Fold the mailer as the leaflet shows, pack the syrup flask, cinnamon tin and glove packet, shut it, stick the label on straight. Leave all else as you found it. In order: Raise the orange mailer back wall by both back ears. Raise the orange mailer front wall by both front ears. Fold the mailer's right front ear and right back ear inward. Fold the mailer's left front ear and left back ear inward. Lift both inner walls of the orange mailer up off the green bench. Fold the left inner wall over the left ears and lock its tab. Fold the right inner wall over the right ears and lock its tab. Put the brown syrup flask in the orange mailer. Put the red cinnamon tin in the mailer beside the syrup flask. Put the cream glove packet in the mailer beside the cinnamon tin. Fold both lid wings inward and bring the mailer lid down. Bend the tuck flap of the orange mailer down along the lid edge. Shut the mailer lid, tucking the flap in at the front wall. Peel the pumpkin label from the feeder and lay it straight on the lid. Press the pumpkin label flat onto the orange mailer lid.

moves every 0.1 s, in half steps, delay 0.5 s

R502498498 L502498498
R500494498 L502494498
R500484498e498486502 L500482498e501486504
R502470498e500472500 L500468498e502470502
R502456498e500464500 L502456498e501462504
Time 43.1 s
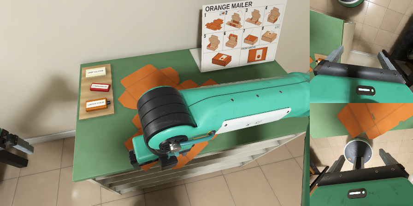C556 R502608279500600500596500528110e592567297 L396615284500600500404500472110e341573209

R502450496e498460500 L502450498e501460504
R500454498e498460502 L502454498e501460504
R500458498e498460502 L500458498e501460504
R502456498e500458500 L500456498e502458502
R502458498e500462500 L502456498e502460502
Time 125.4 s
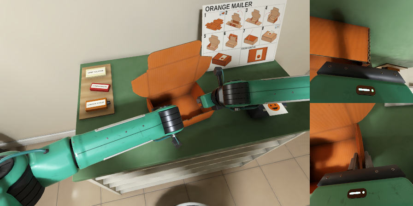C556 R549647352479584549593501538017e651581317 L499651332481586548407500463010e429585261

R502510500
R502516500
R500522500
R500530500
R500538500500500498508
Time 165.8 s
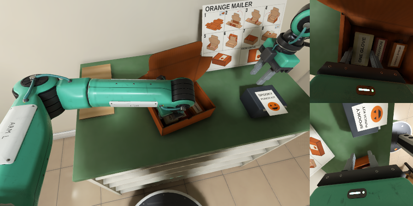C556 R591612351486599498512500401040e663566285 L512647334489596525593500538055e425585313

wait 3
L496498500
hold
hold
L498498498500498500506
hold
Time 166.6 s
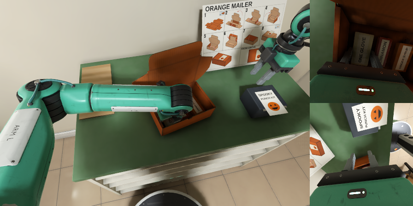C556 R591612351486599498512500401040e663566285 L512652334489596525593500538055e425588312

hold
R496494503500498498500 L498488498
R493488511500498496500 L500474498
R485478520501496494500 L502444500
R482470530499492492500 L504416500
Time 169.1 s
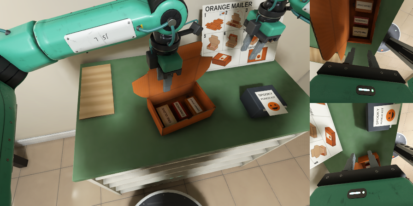C556 R582599368501600497525497403040e647561306 L506596332501600497530497405040e415556313

hold
R496498498
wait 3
B497500502
B487499509
B472496520
B458494530
B450493535
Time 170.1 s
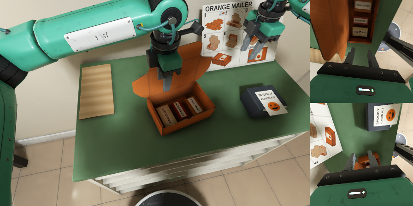C556 R582599368501600497525497403040e647562306 L506596332501600497529497404040e415556313

B451494534
B459495529
B472497520
B488498509
hold
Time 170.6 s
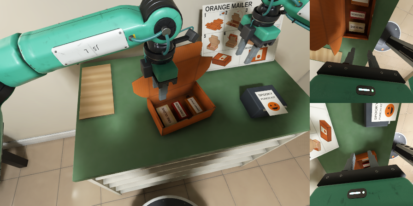C556 R576599361501600496530496405040e644561302 L502596321501600497535497406040e412556296

hold
hold
hold
hold
hold
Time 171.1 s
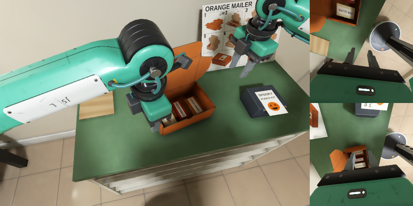C556 R567598346501600497539497408040e639562295 L497596300502600498543497410040e410556268

hold
hold
hold
R493496507 L492498515
R485494520 L485498540500502500500
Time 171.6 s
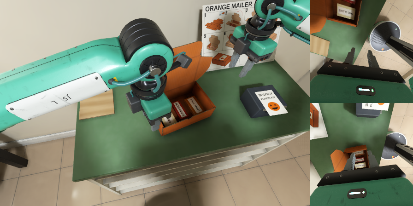C556 R567598347501600497539497408040e640561295 L497596300502600498543497410040e410556268

R477494537 L475500569
R472494551 L468500595500502500500
R467492558 L465500604500504500500
R465492558 L467498607502504500500
R463494558 L469500605502504500500
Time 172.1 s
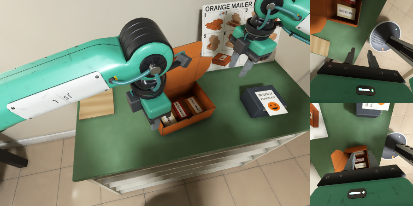C556 R566599348501600497539497408040e639561296 L496596302502600498543497410040e410556268

R463498558 L472504599
R466502546 L480508578502502500500
R472506533 L488508551
R484502514 L495502522
hold
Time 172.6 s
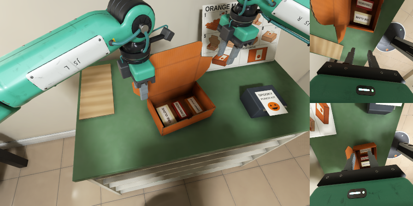C556 R559598363501600496539496408040e626560303 L488596328501600497540496409040e415555271

hold
L498498498
hold
R498500498500500500495 L498502498500500500495
R499510496 L499510494
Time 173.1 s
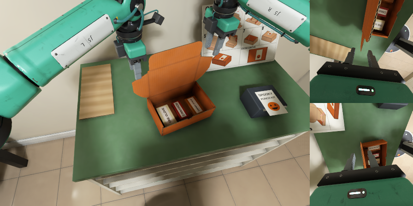C556 R551599374501600496539496408040e613559308 L484598346501600496539496408040e425555275

R501522494502500500495 L499522492502500500495
R503534494 L499532492
R501540494502498500495 L499538492502500500495
R500536496 L499536494
R500528498500500500497 L499528496500500500497
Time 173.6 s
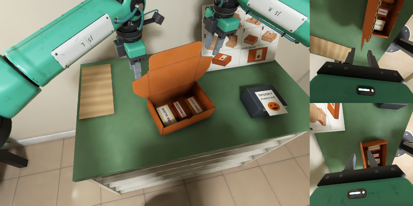C556 R551599374501600497539497408035e613559308 L484598347501600497539497408035e425555275

R498514498 L498514498
R499502496
hold
R499496496500500500495 L500498496500500500495
hold
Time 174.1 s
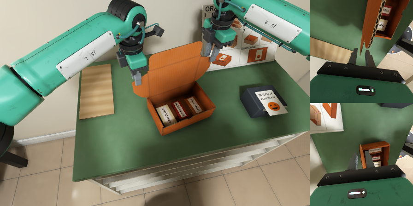C556 R551608373501600498540498408025e615564308 L484607345501600498539498408025e423560275

R498498498500500500495 L499498496500500500495
hold
R498498498502500500497 L498498498500500500497
L498498498
R500496496500500500497 L499498496500500500497
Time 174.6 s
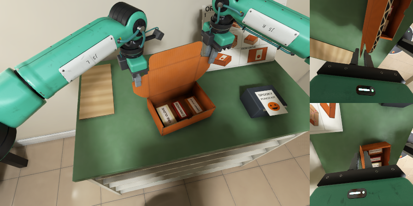C556 R551610373501600498539498408017e615565307 L484609345501600498539498408017e423561275

hold
L498498498
hold
R498496498500500500497 L498498498500500500497
hold
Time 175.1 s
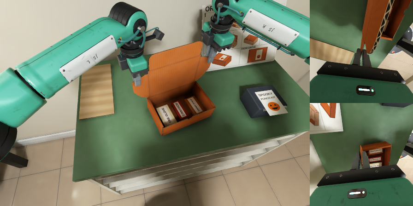C556 R551610374501600498539498408008e616565307 L484609345501600498539498408008e423561275

hold
R499496496500500500505 L499498496500500500505
hold
hold
R499496496 L499498494
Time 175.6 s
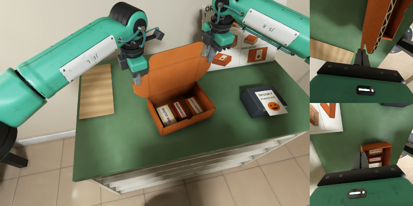C556 R551610373501600498539498408002e615565307 L484609345501600498539498408002e423561275

hold
hold
hold
R501496492500514500500 L501498492500486500500
R502496486502530500500 L504498486502470500500
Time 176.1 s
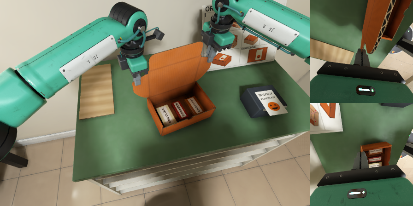C556 R551610373501600498539498408003e615565307 L484609345501600498539498408002e423561275

R503496478502546500500 L508498483502454500500
R501496474502558500500 L513498479502442500500
R499496472502562500500 L515498480502438500500
R497498471502564500500 L519498480502436500500
R494498471502564502500 L520500482504434500500
R492498471504564502500 L522500483506436501500
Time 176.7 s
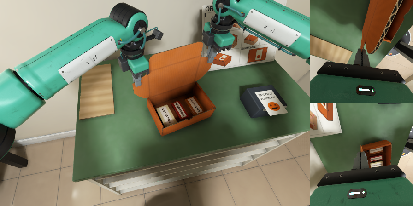C556 R552610372501600499529498404003e617565307 L485609344501600498549498413002e422561274

R489498472503564504500 L522500485506436501500
R489500472503566504500 L524500489506436499500
R487500474503566504500 L525502491506436499500
R485500476503564506500 L525502493508436499500
R482500480503564506500 L523502495508436499500
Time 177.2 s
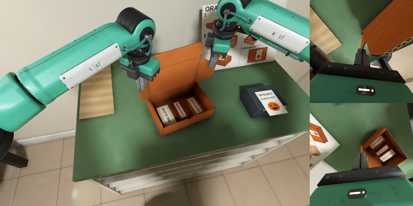C556 R552610365500600501472501404003e622567305 L489610339500600501589500454002e421561274

R484500480505560509500 L521502496510440499500
R491506477515546512500 L517508490520456502500
R499512472524530515500 L517514480530470506500
R508518469532516516500e559516463 L514520469535484510500
R512524469538506517500e570516452 L510524467538496517500
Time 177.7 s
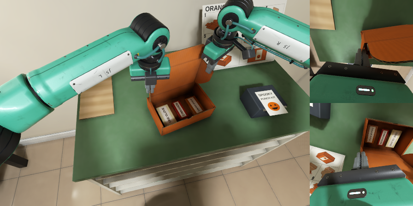C556 R549611359497600506422502438003e626569303 L496610337498600506599502513002e424562275

R514528469540500517500 L508530467540500519500
R516532472538496515500 L508534469538502519500
R515536476535496510500 L505538472534504518500
R513540477531496508500 L503542474530504518500
R511546479524494505500 L501546476521504513500
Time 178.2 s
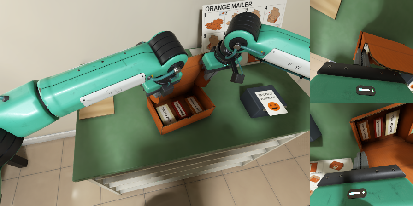C556 R547614352490596526405498470003e635573297 L502613333490596525588497547002e425563275

R510548483516496502500 L500550480513504510500
R507542489508498501500 L498544486507502507500
R505532493504500500500 L497534492
R502518496 L497520496
L494510497496498500510
